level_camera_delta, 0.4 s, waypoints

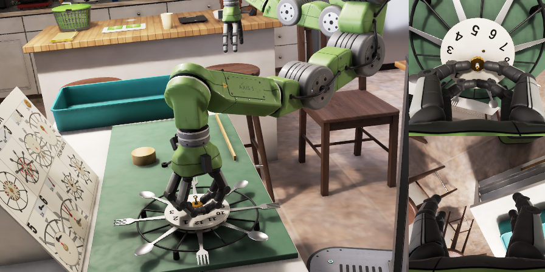R 84 377 1884, 0 100 0, -23 0 -97, 126, tips 18 -74 147, 18 74 147, -18 74 147, -18 -74 147. L -47 493 840, 0 100 -1, 87 1 49, 19, tips 19 18 131, 18 -17 131, -18 -6 129, -18 5 130. Base. Camera 1362, -3 37 93, 100 8 0

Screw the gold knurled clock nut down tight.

R500500500i500500500m500500500r500500500 L483502500500612499486t500491496i500514492m500511493r500488493 B500500500
